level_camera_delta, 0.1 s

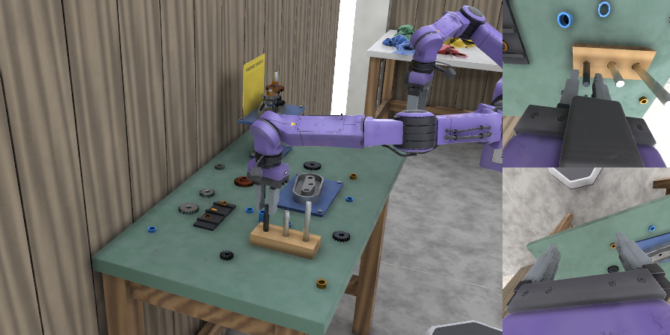R 521 570 1689, 0 100 0, -52 0 -85, 94. L 55 707 1300, 0 100 0, 85 0 -52, 26. Base. Camera 807, 1 42 91, 100 -2 0

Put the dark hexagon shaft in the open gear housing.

R500500500 L500500500500500500483
